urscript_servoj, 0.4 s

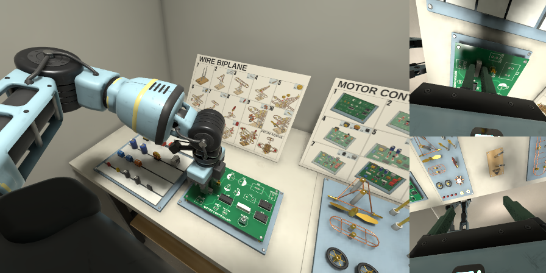R joints 11 128 28 104 128 -91 28, 413 -384 324, 0 0 -100, 0 -100 0, 110. L joints 123 44 -113 116 -92 72 -19, 438 199 30, 0 0 -100, 100 1 0, 16. Torso joints 430. Base. Head 31 41. Camera 173 44 489, 64 39 -66, 52 -85 0
servoj([0.1970, 2.2311, 0.4829, 1.8128, 2.2389, -1.5820, 0.4839]) # right
rq_move(0) # right
servoj([2.1502, 0.7714, -1.9792, 2.0255, -1.6010, 1.2531, -0.3266]) # left
rq_move(218) # left
set_torso([0.430])
set_base([0.000, 0.000, 0.0000])
set_head([0.5480, 0.7201])

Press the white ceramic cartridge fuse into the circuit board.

servoj([0.1927, 2.2313, 0.4819, 1.8136, 2.2378, -1.5789, 0.4840]) # right
servoj([2.2239, 0.7781, -2.0117, 1.9363, -1.5685, 1.3702, -0.4448]) # left
set_torso([0.431])
